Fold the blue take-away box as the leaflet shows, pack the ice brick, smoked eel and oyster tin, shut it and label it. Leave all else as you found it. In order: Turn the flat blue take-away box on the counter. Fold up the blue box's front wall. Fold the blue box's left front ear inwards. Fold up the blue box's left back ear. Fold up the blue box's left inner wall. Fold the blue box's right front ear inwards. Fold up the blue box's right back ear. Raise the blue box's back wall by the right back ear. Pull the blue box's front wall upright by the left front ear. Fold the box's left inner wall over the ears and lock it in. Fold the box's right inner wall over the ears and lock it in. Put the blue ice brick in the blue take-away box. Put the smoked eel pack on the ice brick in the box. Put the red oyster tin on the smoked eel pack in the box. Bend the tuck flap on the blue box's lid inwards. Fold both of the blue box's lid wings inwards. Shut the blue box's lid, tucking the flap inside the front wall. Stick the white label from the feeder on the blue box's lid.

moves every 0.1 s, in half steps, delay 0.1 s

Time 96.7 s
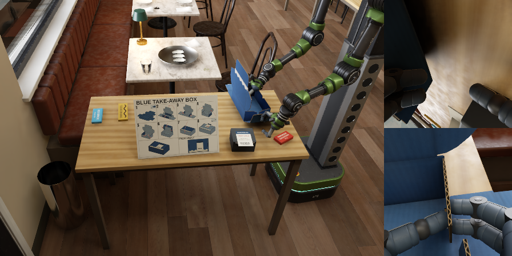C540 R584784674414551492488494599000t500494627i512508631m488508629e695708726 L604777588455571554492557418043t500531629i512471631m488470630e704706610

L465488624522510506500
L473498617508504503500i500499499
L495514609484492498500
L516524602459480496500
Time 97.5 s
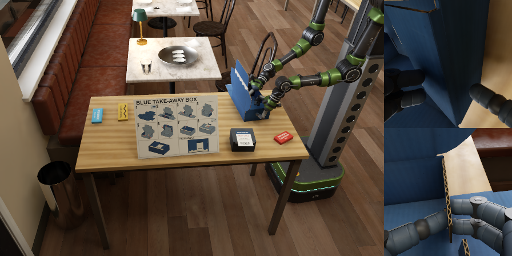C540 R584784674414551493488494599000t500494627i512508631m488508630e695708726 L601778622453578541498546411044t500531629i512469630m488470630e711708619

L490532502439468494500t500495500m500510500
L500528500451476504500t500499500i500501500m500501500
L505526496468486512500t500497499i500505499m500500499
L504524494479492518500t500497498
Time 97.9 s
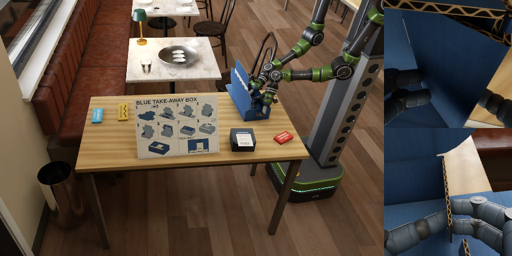C540 R584784674414551493488494599000t500494627i512508631m488508629e695708726 L600782623452588501517511402040t500529630i512468631m488476631e704706624

L500522491490498522500t500494498i500507499m500503499
L500520491494500522500t500495498
L501524493500502520500t500495499i500505499m500504499
L499528494500502515500t500495499i500505499m500504499
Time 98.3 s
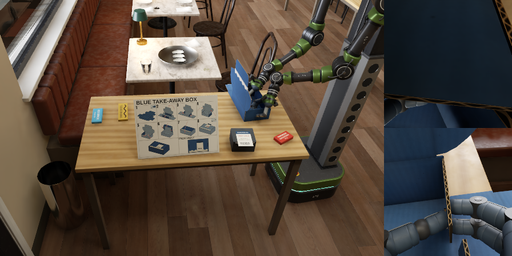C540 R584784674414551493488494599000t500494627i512508631m488508629e695708726 L601786621443582492520504402033t500525628i512473630m488476630e706707624

L498532496498500510500t500495499i500505499m500504499
L498538496495498504500t500495499i500506499m500504499
L497540499494496501500t500495499i500507499m500504500
L497548499496496500500t500494498i500507499m500504500
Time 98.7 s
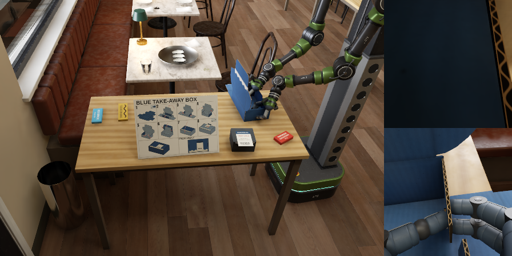C540 R584784674414551493488494599000t500494627i512508631m488508630e695708726 L601789621437577491519504402026t500521627i512475629m488480629e706707624

L497548499t500493498i500506499m500504500
L497540497t500491497i500505499m500504499
L497512497m500503499
L496486495502504510500t500490496i500503499
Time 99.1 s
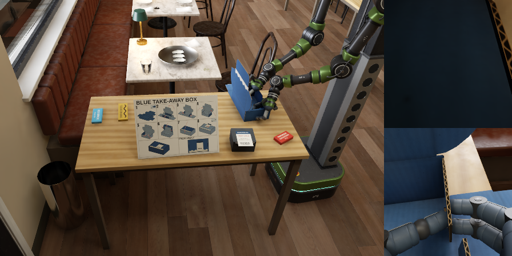C540 R584784674414551493488494599000t500494627i512508631m488508630e695708726 L601791621441580487522501402020t500521627i512482628m488484628e702706625

L497480493m500502499
L497482493t500488495i500504499m500504499
L498488495503504507500t500488495i500505499m500504499
L498496496t500489494i500506498m500505498
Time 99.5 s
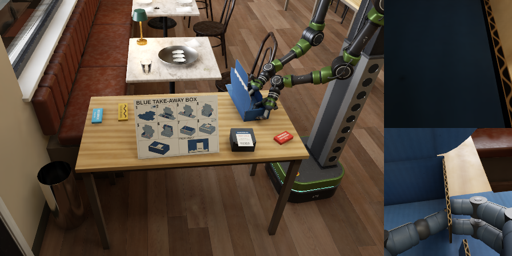C540 R584784674414551493488494599000t500494627i512508631m488508629e696708726 L601789620439579488522501402015t500517627i512484628m488487628e705707624

Lt500489495i500506498m500506498
L496500502t500489495i500506499m500507498
Lt500489495i500505499m500507498
Lt500488494i500505499m500508498
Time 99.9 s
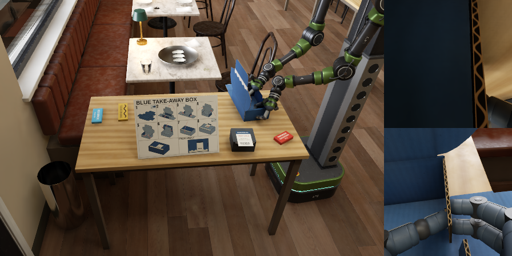C540 R584784674414551492488494599000t500494627i512508631m488508630e695708726 L601788619438578489521503402005t500512627i512490627m488490627e707707624

Lt500487493i500506498m500509497
Lt500487492i500507497m500510496
Lt500486491m500510495
Lt500485490i500508496m500511494
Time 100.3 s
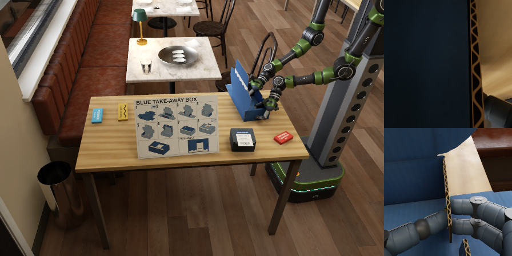C540 R584784674414551493488494599000t500494627i512508631m488508630e695708726 L601788619437577489520503402004t500512628i512491628m488491629e707707624

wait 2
L495508502t500487492i500507497m500509495
L494516501t500489494i500505498m500508496
L494526501t500490495i500504498m500507497
L494536501t500491496i500503499m500506498
L494544501t500492496i500502500m500504499
L496550500
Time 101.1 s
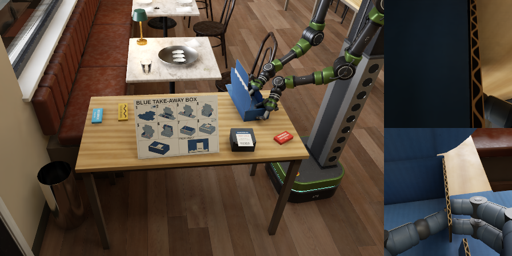C540 R584784674414551493488494599000t500494627i512508631m488508630e695708726 L601789619437577489520503402004t500512627i512491627m488490628e706707624

L496550500t500493497i500502500m500504499
Lt500493498
hold
R491506500499500498500 L491506500500500500500t500493498i500501500m500503499
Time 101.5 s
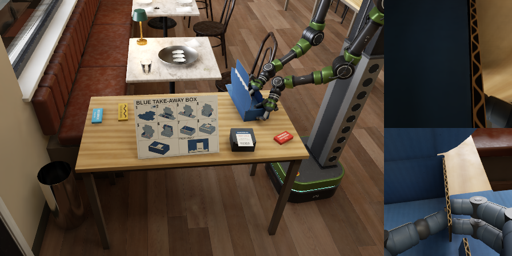C540 R584784674414551493488494599000t500494627i512508631m488508630e694708725 L601790619440579490520503402004t500512627i512490628m488491628e704706624

hold
hold
Li500502499m500504499
Li500503499
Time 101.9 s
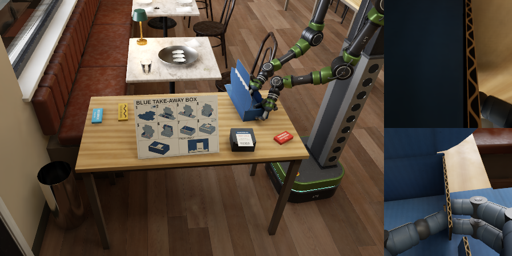C540 R583785674416554493488494599000t500494627i512508631m488507630e694708726 L600790619441580490520503402005t500512628i512490629m488490629e705707624

Lt500496498i500502499m500503499
R502502499501500506500 L500506500t500499500i500501500m500501500
Lt500501500i500499500m500499500
Lt500502500i500497500m500497500
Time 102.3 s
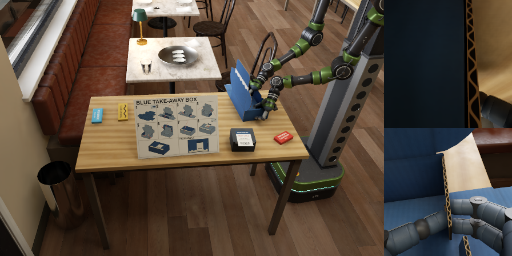C540 R583785674416554493488495599000t500494627i512508631m488508630e694708726 L600790619441580490520503402006t500512628i512489629m488490629e705707624

Lt500503500i500496500m500496500
Lt500506500i500493500m500493500
Lt500512501i500490501m500490501
Lt500509501
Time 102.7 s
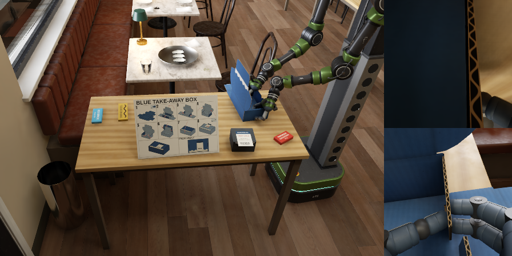C540 R583785674416554493488495599000t500494627i512508631m488508630e695708726 L600790619440580490520503402016t500517628i512484629m488484629e705707624

Li500494501m500494501
hold
hold
Rm500490493
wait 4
L504486498
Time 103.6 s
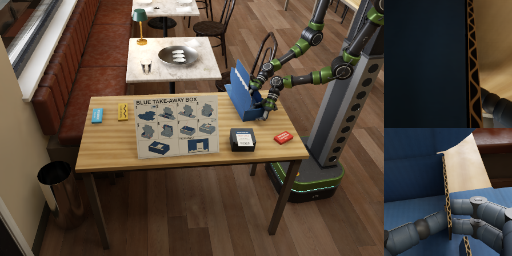C540 R583785674416554493488495599000t500494627i512508631m488508630e694708726 L600790619440580490520503402031t500525629i512477630m488477630e705706624

L506438499
L509396500
L507374501
L507394501
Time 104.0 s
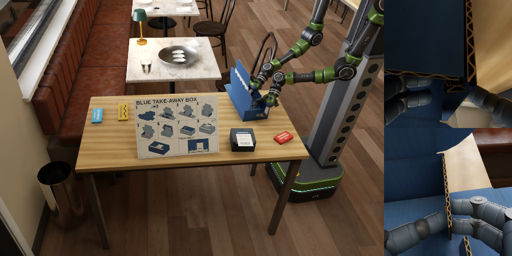C540 R583785674416554492488495599000t500494627i512508631m488508630e695708726 L601780619440579490520503402031t500525629i512477630m488477630e709707623

L504432500
hold
hold
hold
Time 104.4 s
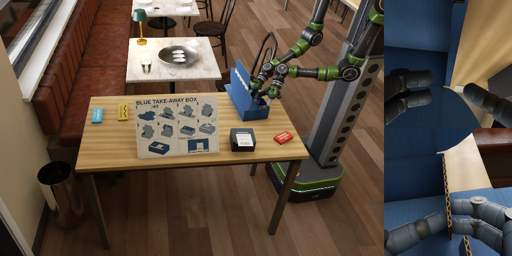C540 R583785674416554492488495599000t500494627i512508631m488508630e695708726 L601768619440579490520503402031t500525629i512477630m488477630e714708622

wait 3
L504498498
L506498499
L506498499
hold
